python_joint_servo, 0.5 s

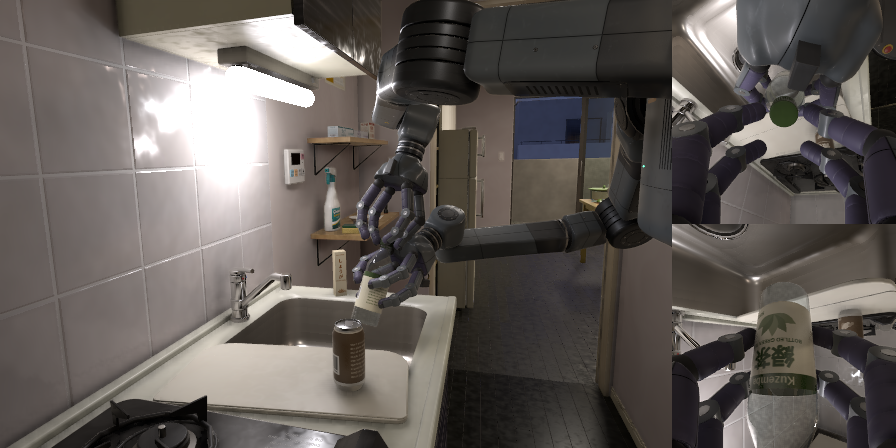R joints -14 46 -6 109 -80 41 22, 578 -145 99, 52 75 -40, -82 57 0, 49, tips 22 -34 175, 22 35 175, -22 22 173, -22 -23 173. L joints 97 -9 -97 66 -99 102 -131, 556 -174 205, 24 35 -91, -90 42 -7, 37, tips 22 28 176, 22 -28 176, -22 -28 176, -22 28 176. Torso joints 588. Camera 352 718 376, 32 -93 -15, -95 -32 -3
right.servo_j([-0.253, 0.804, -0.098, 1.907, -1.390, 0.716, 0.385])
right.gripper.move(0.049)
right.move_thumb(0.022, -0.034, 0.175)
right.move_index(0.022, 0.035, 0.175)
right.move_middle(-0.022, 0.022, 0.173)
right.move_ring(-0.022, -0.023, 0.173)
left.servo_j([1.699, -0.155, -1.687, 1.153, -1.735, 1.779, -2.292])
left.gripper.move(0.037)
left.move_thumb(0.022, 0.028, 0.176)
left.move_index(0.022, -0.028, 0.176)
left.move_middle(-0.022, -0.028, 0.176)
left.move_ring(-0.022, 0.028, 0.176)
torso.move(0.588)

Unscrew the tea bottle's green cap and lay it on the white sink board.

right.gripper.move(0.035)
right.move_thumb(0.022, -0.024, 0.173)
right.move_index(0.023, 0.021, 0.172)
right.move_middle(-0.022, 0.022, 0.172)
right.move_ring(-0.021, -0.023, 0.173)
left.gripper.move(0.009)
left.move_thumb(0.022, 0.013, 0.172)
left.move_index(0.022, -0.008, 0.171)
left.move_middle(-0.022, -0.009, 0.171)
left.move_ring(-0.022, 0.009, 0.171)
